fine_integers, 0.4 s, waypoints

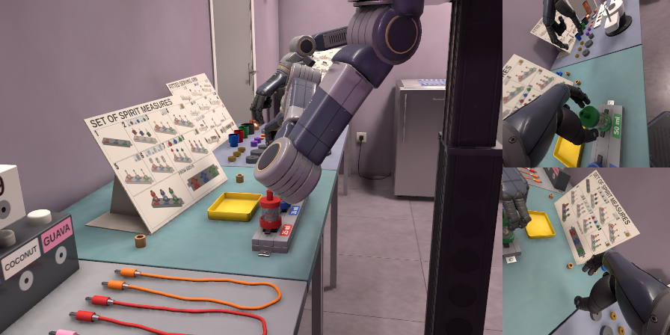R 393 -267 183, 0 0 -100, 82 57 0, 53, tips 15 13 124, 24 80 125, 6 81 125, -10 40 66, -22 39 59. L 301 -34 126, -1 -1 -100, -60 80 0, 52, tips 15 -13 125, 24 -80 126, 6 -81 125, -10 -40 66, -22 -39 59. Base. Camera 98 1115 447, 24 -93 -28, -97 -24 -4
39255,-26746,18295,-14583,-27813,-48,5275,1466,1289,12402,2409,8039,12532,610,8089,12534,-993,4019,6612,-2164,3934,5925,30054,-3398,12590,9856,-29734,73,5235,1477,-1309,12470,2396,-8035,12554,627,-8052,12507,-1012,-4018,6591,-2163,-3911,5940,0,0,0

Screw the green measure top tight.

39219,-26724,18258,-14586,-27816,-44,5391,1452,1222,12406,2417,8093,12527,607,8075,12533,-995,4021,6626,-2096,3886,5931,30041,-3387,12530,18009,-25676,-16,3665,1476,-2309,12470,2396,-7535,12554,627,-7052,12507,-1016,-4018,6592,-2107,-3926,5889,-15,1,0
